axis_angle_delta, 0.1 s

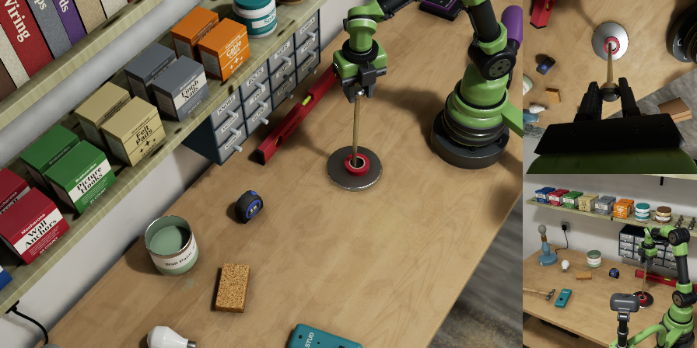R 277 -95 269, 0 0 -100, -97 25 0, 29. Camera 857 602 1179, -26 -55 -79, -84 53 -9

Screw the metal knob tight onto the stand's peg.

position: -0.1 -0.1 -0.2; rotation: 0.00 0.01 -1.00 34.0; gripper: 2.4
